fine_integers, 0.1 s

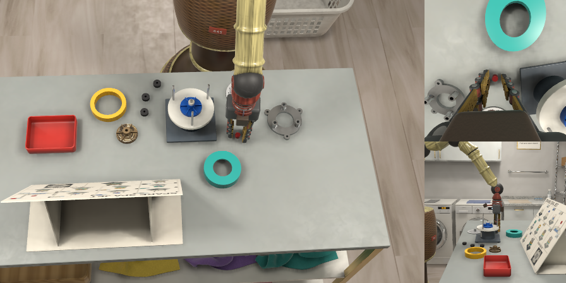R 607 117 25, 0 0 -100, 9 -100 0, 30. Base. Camera 1419 79 1522, -46 -2 -89, -14 99 5
60683,11662,2461,-31374,-1425,49,2960,0,0,0

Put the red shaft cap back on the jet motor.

60691,11655,2255,-31367,-1428,10,2964,4,-3,0
